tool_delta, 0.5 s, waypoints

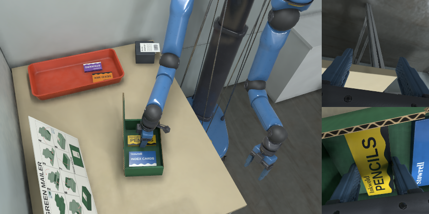R 12 1194 690, -17 99 -1, 7 1 -100, 53. L 525 1171 541, -16 94 -30, 55 -17 -82, 75. Base. Camera 1996, 7 80 60, 100 -8 0

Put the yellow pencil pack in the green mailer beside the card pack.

R501500502500500500513 L500500500 B500500500
